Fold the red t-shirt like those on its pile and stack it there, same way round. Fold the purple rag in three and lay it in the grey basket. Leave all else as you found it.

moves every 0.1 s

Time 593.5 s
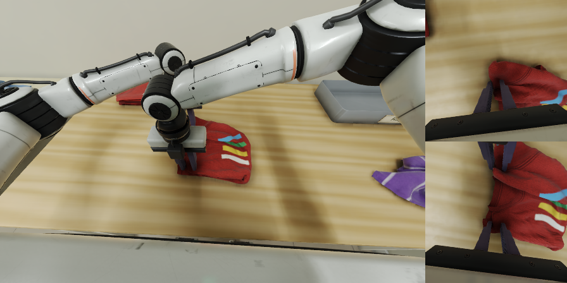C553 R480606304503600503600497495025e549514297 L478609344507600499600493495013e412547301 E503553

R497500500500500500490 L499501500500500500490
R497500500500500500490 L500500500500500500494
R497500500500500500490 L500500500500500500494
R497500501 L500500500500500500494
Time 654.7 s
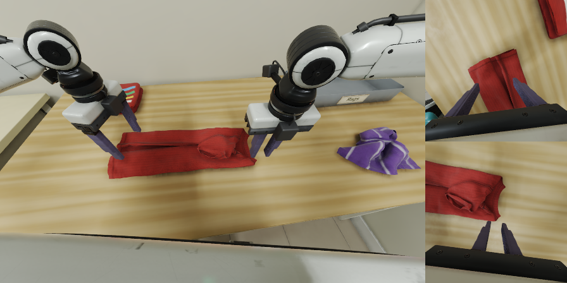C553 R533590306500600507600500508031e605512280 L435592318500600499519501598097e375537274 E503553

L524499507500515499493
L525499507499515499500
L526499508499515499494
L528499508500515499500
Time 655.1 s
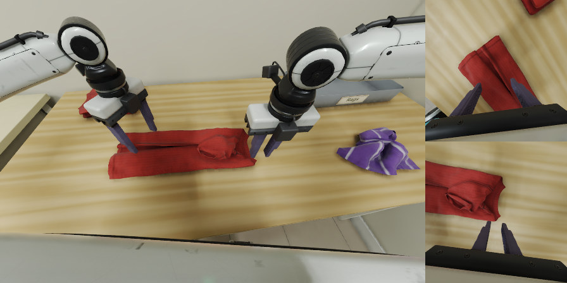C553 R533591306500600507600500507031e605512280 L446592321501600498542501591084e383538283 E503553

L529499508500515499493
L531498509500515499500
L532499509500515499494
L533499509500515499500
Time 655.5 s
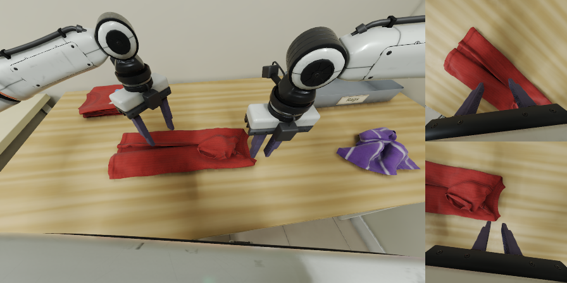C553 R533591306500600507600500507031e605512280 L460592325502600497562501579071e393539292 E503553

L534499510500515499493e530497519
L536499510500514499500e531494518
L538499511500514499494e534497517
L539499511500515499500e537499516
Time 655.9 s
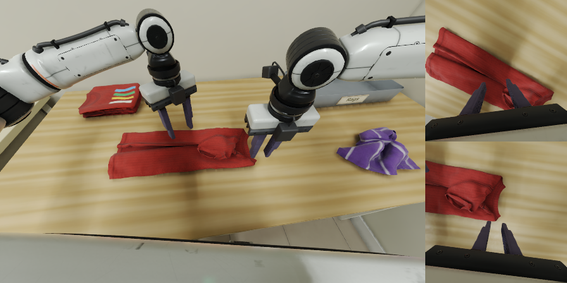C553 R533591306500600507600500507031e605512280 L476591329502600496578502563058e408537300 E503553

L540499511500515499494
L541500511500515499500
L543499511500515499493
L545499512500515499500
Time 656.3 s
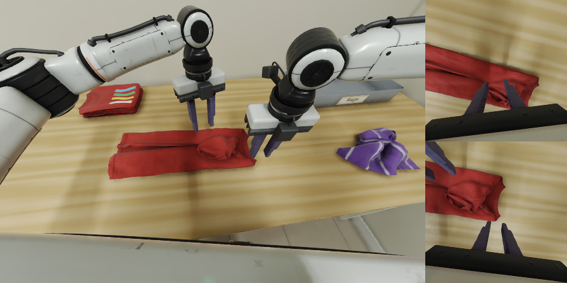C553 R533591306500600507600500507031e605512280 L494591334501600494590502543045e426537306 E503553

L547500512500515499494
L548500513501515499500
L548500513501514499493
L545500512500513499500
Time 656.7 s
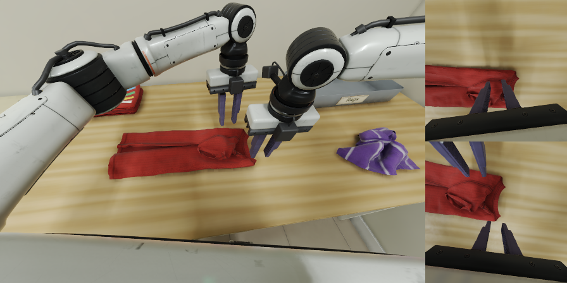C553 R533591306500600507600500507031e605512280 L515591339501600493598501521032e451534306 E503553

L540500511500512499500
L533500509501509499500
L518500506501505499500
L505500503
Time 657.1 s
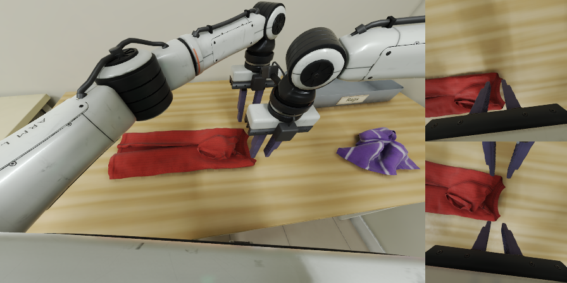C553 R533591306500600507600500507031e605512281 L528591342500600492600500508032e471532299 E503553

hold
hold
R488509504500499500500 L490509497501499500497
R477518508500499500496 L480518494502499500495e459512516
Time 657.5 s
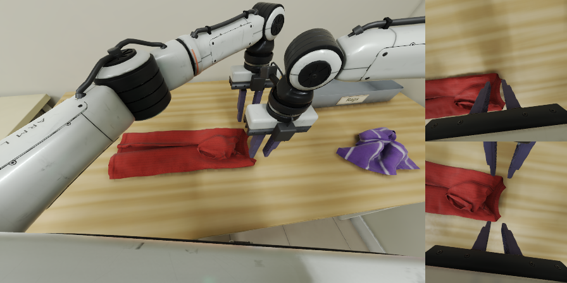C553 R531592307499600507600500508031e603513282 L527592342500600493600500508032e467533301 E503553

R474520509 L476521494502499500500
R478518507500499500493 L481519493
R485517505 L487517494501499500500
R491516504 L491516497501499500497
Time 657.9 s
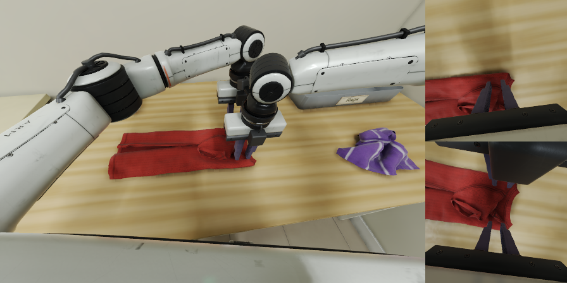C553 R522601310500600506600499509024e593516289 L519601339501600496600499509027e453539305 E503553

R495516502 L496516499
R499515500 L499515500
R500513500 L500513500
R500509500 L500510500
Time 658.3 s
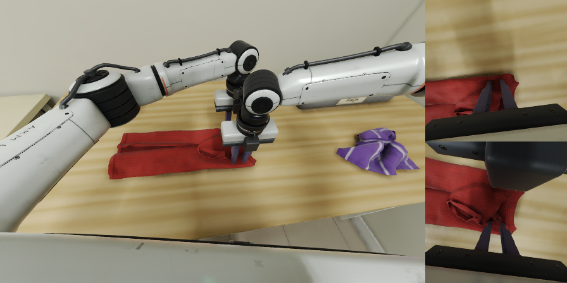C553 R521607310500600506600500509024e592520291 L518608339501600496600500510024e451543305 E503553

R500505500
hold
R501501498 L500501501
R501501497e501497499 L500502503
